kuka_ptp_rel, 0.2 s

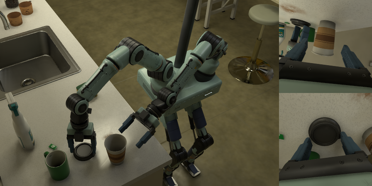R joints 62 15 -10 77 12 59 -45, 140 -675 30, 14 -9 -99, 54 84 0, 80. L joints -64 61 2 76 -34 -8 13, 223 -499 82, 19 -90 -39, 98 21 0, 94. Torso joints 289. Camera 935 -874 1088, -62 37 -69, 51 86 -1

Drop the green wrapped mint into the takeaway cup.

R: PTP_REL {A1 1.39, A2 0.73, A3 -0.99, A4 -3.65, A5 0.84, A6 2.92, A7 1.63}
R: GRIP(67.6)
L: PTP_REL {A1 0.00, A2 0.04, A3 0.02, A4 -0.06, A5 -0.01, A6 0.04, A7 0.00}
